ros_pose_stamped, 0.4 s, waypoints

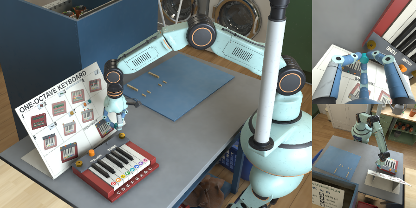R 436 464 94, 0 -1 -100, -10 100 -1, 14, tips 0 -15 145, 14 7 146, -13 8 145. Base. Camera -584 1279 1140, 57 -58 -59, -71 -71 1
pose: {position: {x: 0.4364, y: 0.4636, z: 0.0940}, orientation: {x: -0.050, y: 0.999, z: -0.003, w: 0.000}}
gripper: {position: 0.0144}
thumb: {thumb_x: 0.0000, thumb_y: -0.0149, thumb_z: 0.1454}
index: {index_x: 0.0136, index_y: 0.0074, index_z: 0.1461}
middle: {middle_x: -0.0132, middle_y: 0.0075, middle_z: 0.1453}
base: {forward: 0.0000, left: 0.0000, turn_left: 0.000}

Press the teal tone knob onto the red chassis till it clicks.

pose: {position: {x: 0.4114, y: 0.5320, z: 0.0865}, orientation: {x: -0.110, y: 0.994, z: 0.000, w: 0.000}}
gripper: {position: 0.0126}
thumb: {thumb_x: 0.0000, thumb_y: 0.0083, thumb_z: 0.1312}
index: {index_x: -0.0166, index_y: -0.0097, index_z: 0.1228}
middle: {middle_x: 0.0144, middle_y: -0.0072, middle_z: 0.1253}
base: {forward: 0.0000, left: -0.0001, turn_left: 0.000}
